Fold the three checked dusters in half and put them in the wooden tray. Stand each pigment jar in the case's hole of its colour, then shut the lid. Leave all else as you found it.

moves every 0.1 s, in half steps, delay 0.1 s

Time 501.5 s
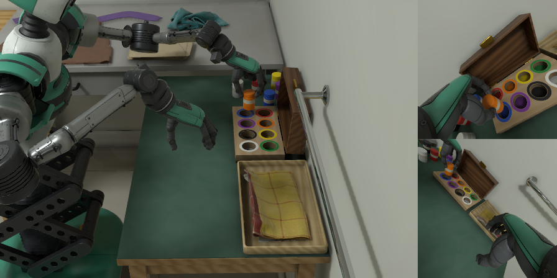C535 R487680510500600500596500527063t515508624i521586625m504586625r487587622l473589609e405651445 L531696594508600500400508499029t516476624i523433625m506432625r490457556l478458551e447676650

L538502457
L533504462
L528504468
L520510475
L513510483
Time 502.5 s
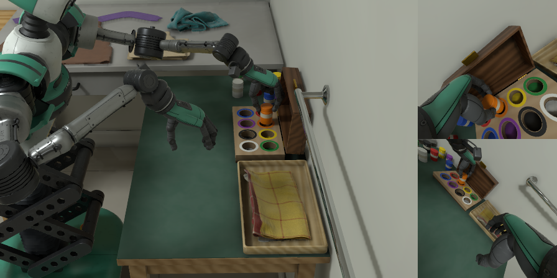C535 R488680510500600500596500527063t515508624i521586625m504586625r487587622l473589609e405651445 L541699582509600500400509499029t516476624i523433625m506432625r490457556l478458551e451674636

hold
L500500500
L500500500
L501506502
L500510500
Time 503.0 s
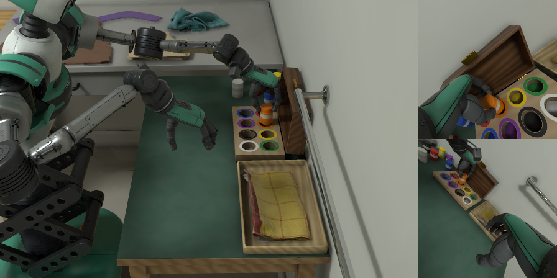C535 R488680510500600500596500527063t515508624i521586625m504586625r487587622l473589609e404651445 L542700582509600500400509499029t515476624i523433625m506432625r490457556l478458551e451674636

L500514500
L500516500
L498520501
L498520501
L500516500
